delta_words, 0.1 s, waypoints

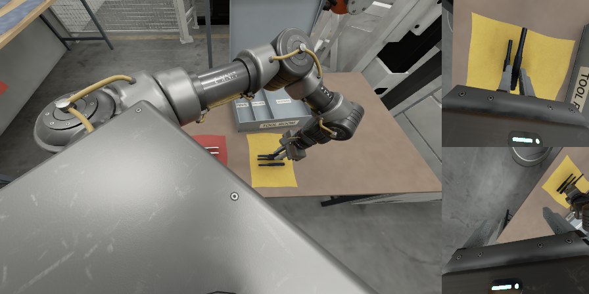R 445 244 17, 0 100 0, -74 0 67, 110. L 246 597 278, -34 94 0, -1 0 100, 16. Base. Head 42 62. Camera 1487, 0 88 47, 100 0 0

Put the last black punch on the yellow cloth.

R near 1 L right 6 down 10 near 6 ccw 2 close 6 B500500500 E496496
